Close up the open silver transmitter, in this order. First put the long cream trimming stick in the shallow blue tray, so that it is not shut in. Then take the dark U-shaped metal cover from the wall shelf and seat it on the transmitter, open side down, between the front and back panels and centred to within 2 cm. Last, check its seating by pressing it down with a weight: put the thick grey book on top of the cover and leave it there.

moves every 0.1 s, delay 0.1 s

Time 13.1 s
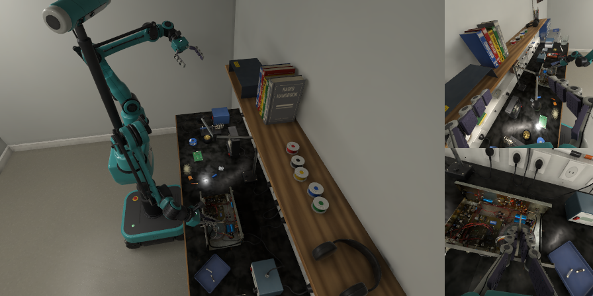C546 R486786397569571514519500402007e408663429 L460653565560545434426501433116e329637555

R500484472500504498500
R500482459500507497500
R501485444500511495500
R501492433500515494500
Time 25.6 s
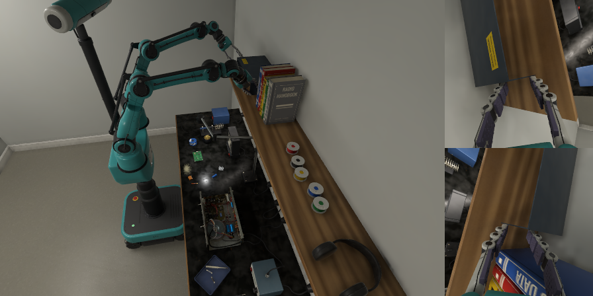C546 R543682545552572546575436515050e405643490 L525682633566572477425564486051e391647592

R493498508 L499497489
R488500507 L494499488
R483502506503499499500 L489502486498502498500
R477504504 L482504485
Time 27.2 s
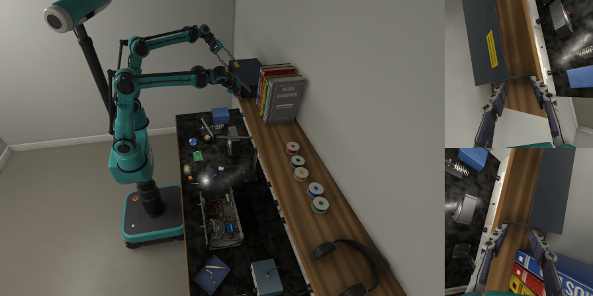C546 R530686541553570548574434514050e391637486 L512686633567570475426565486050e380641588

R526500503 L528499505500501501500
R531500505 L532500505
R531500505500500501500 L532500505
R525499504 L526499504
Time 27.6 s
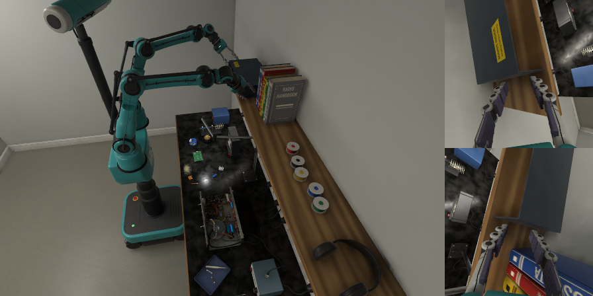C546 R537687542552571548575435514050e399640487 L519687635566571474425565486050e387645592

R517498502 L518498503500500500500
hold
L503497499
R500498499
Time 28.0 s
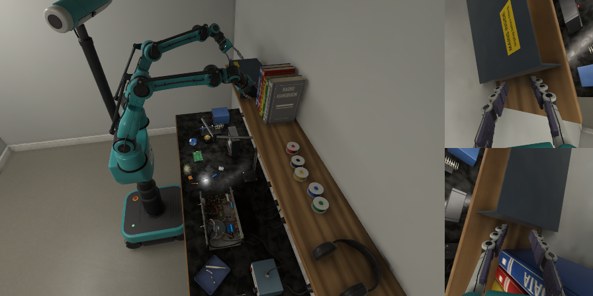C546 R544687543551571548575436515050e406643489 L527687636565571474424564486050e394650595

L500498499
hold
hold
hold
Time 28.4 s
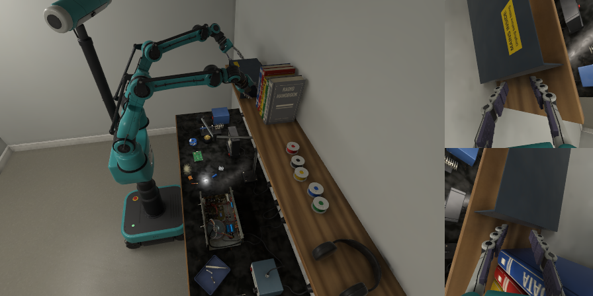C546 R544687543552571548575436514050e406643489 L527687636565571474425564486050e395650595

hold
R498498503500501500500 L500497495
R498498507 L501497491
R497498512 L502497487
R496497513 L502497485
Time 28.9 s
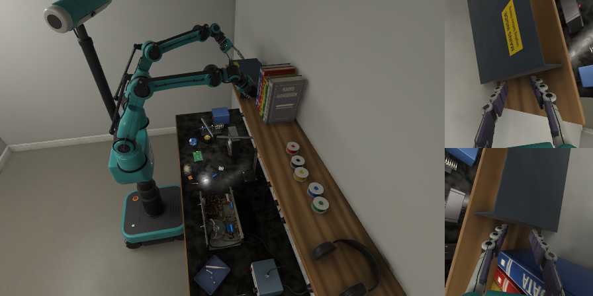C546 R544687544552571548575436514050e406644489 L528687635565571474425564486050e395650595

R493492509 L498492487
R489487508 L494487487499501500500
R487484507 L492484487
R487485507 L491485487
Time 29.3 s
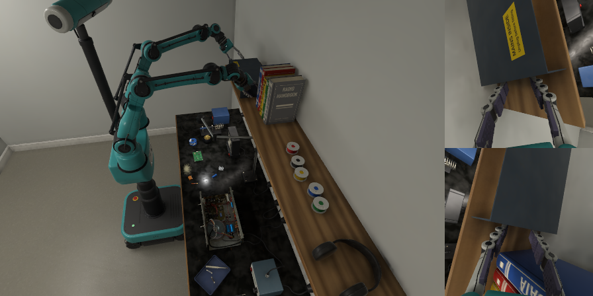C546 R544686545553572546575436514050e405643490 L527686634566572476425564486050e393649594

R490489507 L495489488
R494494508
hold
hold
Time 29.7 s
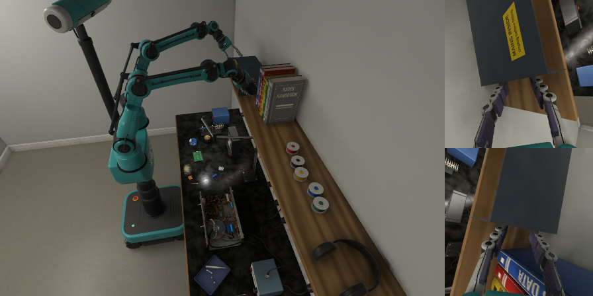C546 R541682545553572545575436514050e403642490 L525682634566572476425564486050e392648593

hold
L500497488
R495497508 L499497488
R490497507 L495497487
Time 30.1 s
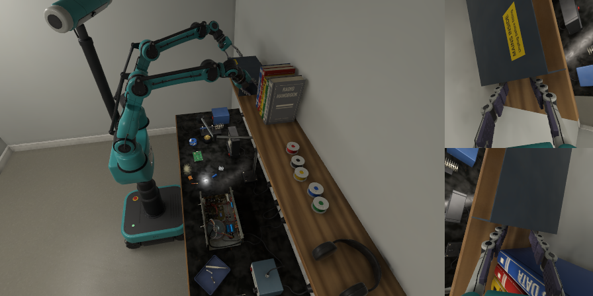C546 R541682545553572545575436514050e403642490 L525682634565572476425564486050e392648593

R484497505 L488497486
R473497503 L478496483
R463496500 L468495481
R452495498 L457494478
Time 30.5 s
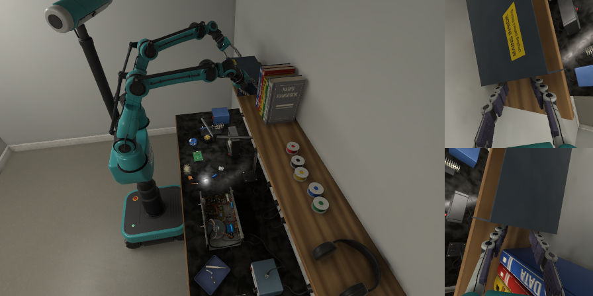C546 R537682544553572545575436514050e397640488 L521682633566572477425564486050e386644590

R443495495 L448494476
R435495493 L439494474
R428495491 L433494471
R426495486 L430495466
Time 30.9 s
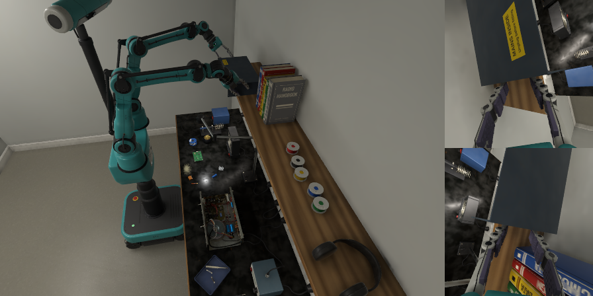C546 R524681541553572545575436514050e385636485 L507681630566572477425565486050e375639584

R426495480 L431495460
R432497469 L436497450
R441498459 L445498440
R454500449 L457499430
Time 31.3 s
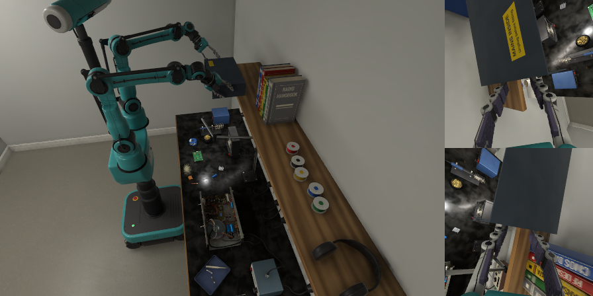C546 R502680533554572545575435514051e363634479 L485680622566571477425565486051e357634572

R466501441 L470500422
R479502436 L483502417
R490503434 L494503415
R497504433 L500503414
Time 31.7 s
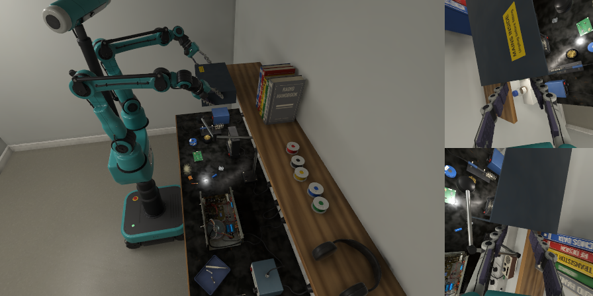C546 R489680511553572545575436514051e348636480 L473680599566572478425564486051e337635560

R501504433 L504503413
R502503432 L505503413
R502503432 L505503413
R502503432 L505503413
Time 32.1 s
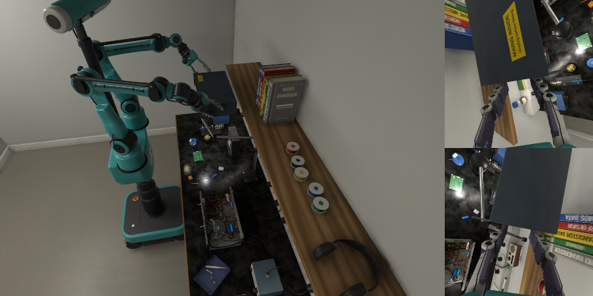C546 R490682490553572545575436514051e351635483 L474682579566572478425564486051e330637561

R503503432 L505503413
R503503432 L505503413
R503503432 L505503413
R503504433 L505502413
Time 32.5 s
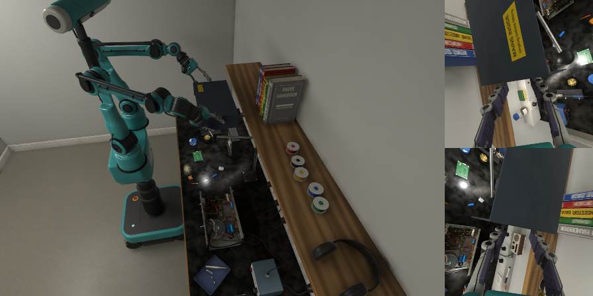C546 R491683466553572545575436514051e361634483 L476683555566572478425564486051e327637568

R503504433 L505502414
R503503433 L506503414
R503503433 L506503414
R503503433 L506503414
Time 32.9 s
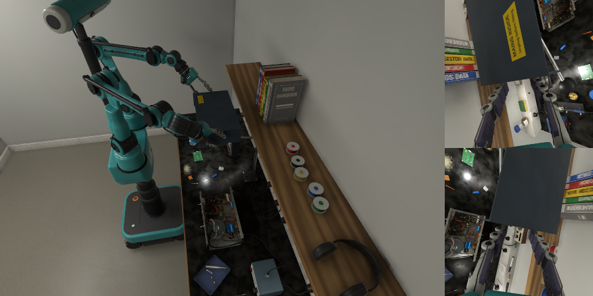C546 R493685442553572545575436514051e372634476 L477685531565572478425564486051e332636573

R503503433 L505502414
R503503433 L505502414
R503503434 L504503414
R503506434 L505506415
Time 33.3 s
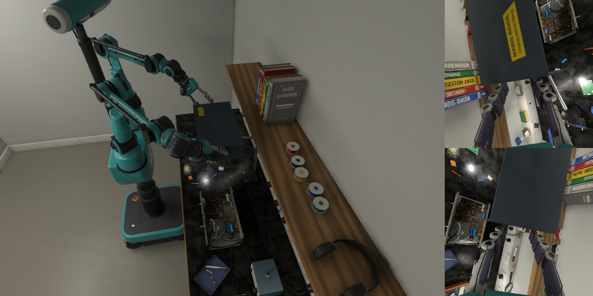C546 R495686418553572545576436514051e384637464 L479686506565572478425564487051e343634572

R504510435 L505510416
R504518437 L505517418
R503526440 L504526421
R503537447 L503537428
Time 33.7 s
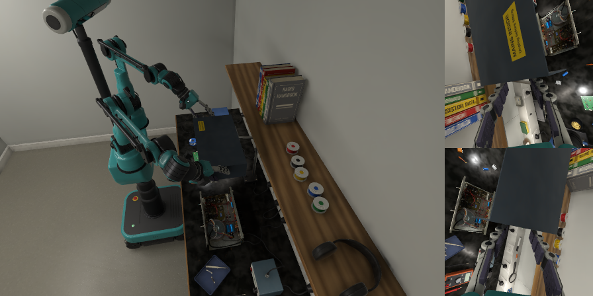C546 R496691391553572545576436514051e396647444 L481691480565572478424564487051e358634561

R502547455 L502547436
R501557466 L501556447
R501563477 L501563457
R500568488 L500569469
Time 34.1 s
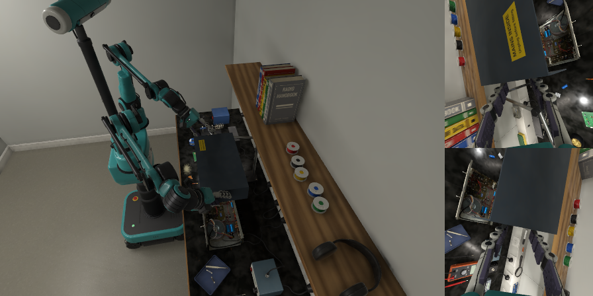C546 R497704375553572545576436513051e400654434 L482704464566572477425564487051e366636553

R499571497 L499572478
R499573504 L498574485
R499574508 L498574489
R499575510 L498574491
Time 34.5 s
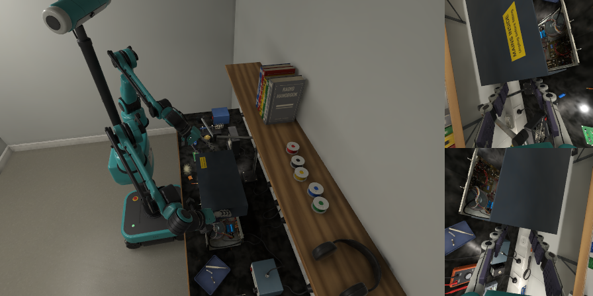C546 R498726370553572545575436513051e403661428 L483726458566572477425565487051e373640544

R499575511 L498574492
R499575511 L498574492
R498573511 L498573492
R498567511 L498568492
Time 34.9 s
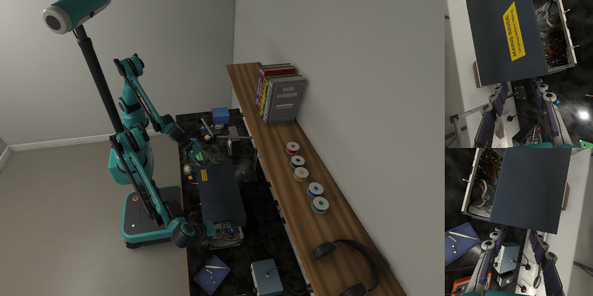C546 R498750369553572545575436513051e407668423 L482750458566572476425565487051e382646535

R498560511 L498561492
R498550512 L498550492
R499541512 L499541493
R499530512 L499530492
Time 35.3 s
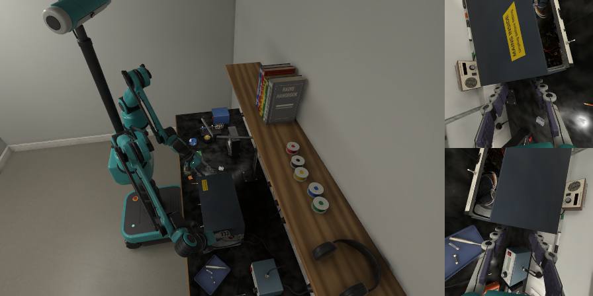C546 R498770369553572545575436514051e410677418 L482771458566572476425565486051e391656525

R499521511 L499521492
R499512511 L499512492
hold
hold
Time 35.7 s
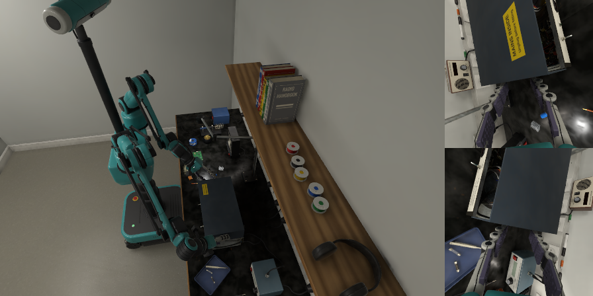C546 R498779370553572545576436514051e412682416 L482779458566572477425564486051e395661521

hold
hold
R500500510 L501500491
R502504510 L502502491498502499500
R502508510504497500500 L503506491
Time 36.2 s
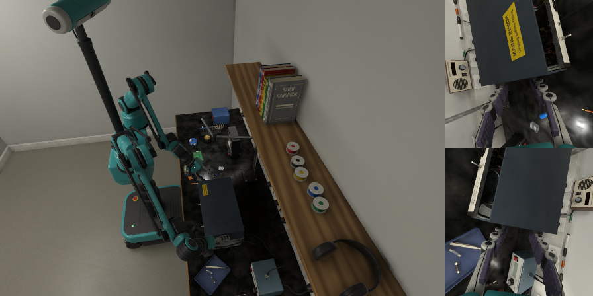C546 R498780370553572545576436514051e412683415 L482780458565572477425564486051e395662521

R502511510 L502509491
R501511510 L501510491
R500509510 L500509491
R499505511
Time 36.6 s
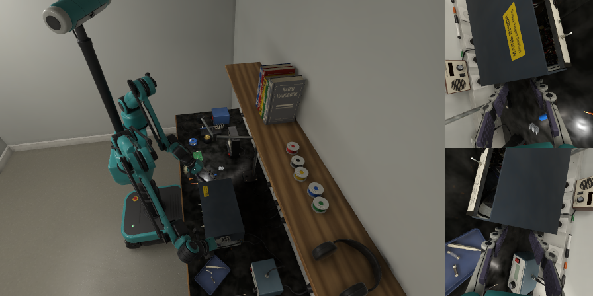C546 R499784369553572546576436513051e413686414 L483783458565572477425564487051e397664519

hold
L500499492
hold
hold
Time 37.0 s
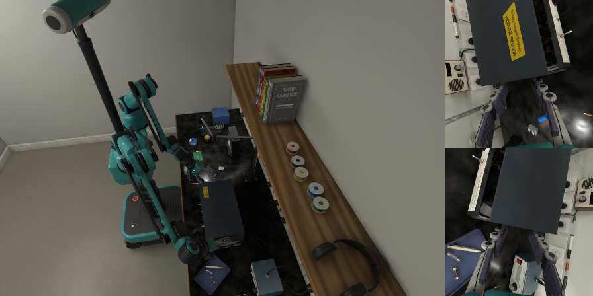C546 R499785370553572546576436513051e413687414 L483785458565572477425564487051e397665519

R499503510 L500504491
R499510510 L500511491
R500520510502498500500 L500520491
R500527511 L500527492
R500530511 L500531492
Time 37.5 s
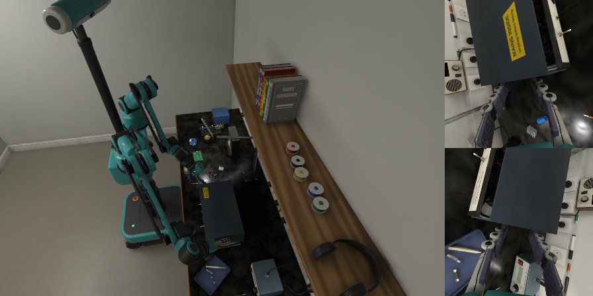C546 R499788370553572546576436513051e414689413 L483788458566572477425564487051e399668517

R499529511 L500530492
R499525511 L500525492
R499520511 L499520492
R499514511 L499515492
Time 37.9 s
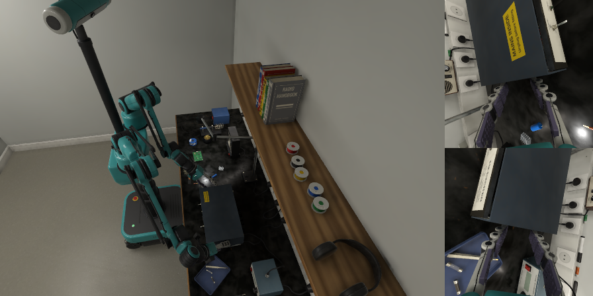C546 R499798370553572545575436513051e415696411 L483798458566572477425564487051e402675514

R499511511 L499511492
L500506491
R499502509 L500502492
R499499505 L499497496
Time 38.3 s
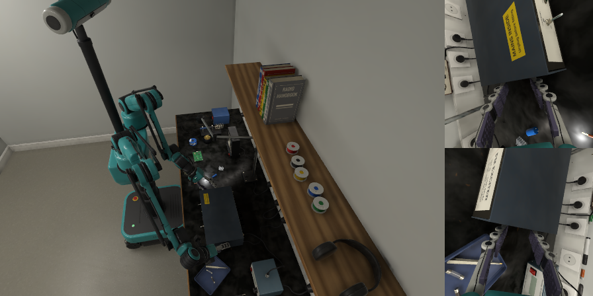C546 R499803370553572545575436513051e416699410 L483802458566572477425564487051e404679512

R499496500 L497492502
R500488494 L495481508
R500478490 L493469514
R500464488 L485457522
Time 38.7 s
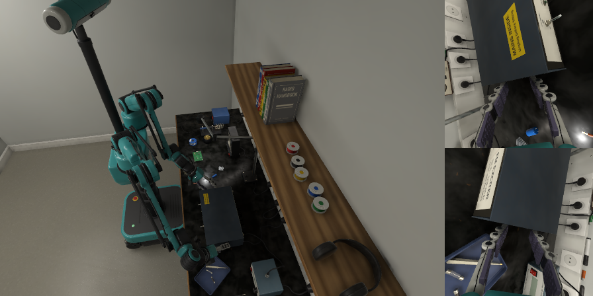C546 R499802369552571547576436513050e416700410 L482800459565571475425564487050e403675514

R500452489 L478450525
R500444492 L474450524
R500440495 L474455521
R500444498 L479466516500500500500
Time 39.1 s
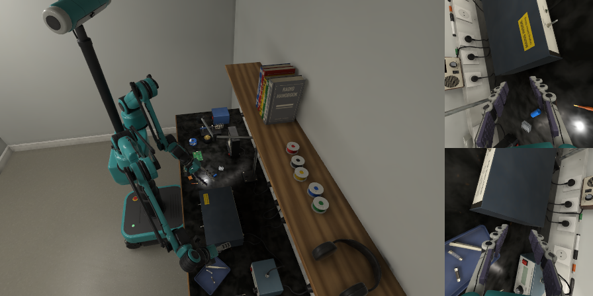C546 R499790365552571548576436514050e414695411 L477787465565571474425564487050e398664520

R500451500 L485476512
R499462500 L491485507
R499473500
R499483500 L498496502
